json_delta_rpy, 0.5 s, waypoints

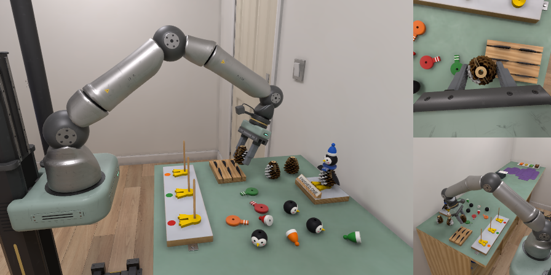R 563 35 93, -44 -12 -89, -26 97 0, 54. Base. Camera 303 -783 485, 16 92 -35, 99 -17 0

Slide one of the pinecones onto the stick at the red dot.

{"arm": {"position": {"x": -50.6, "y": -51.3, "z": 26.8}, "rotation": {"roll": 0.0, "pitch": -0.1, "yaw": -38.6}, "grip": 0.42}, "base": {"forward": 0.0, "left": -0.3, "turn_left": 0.0}}
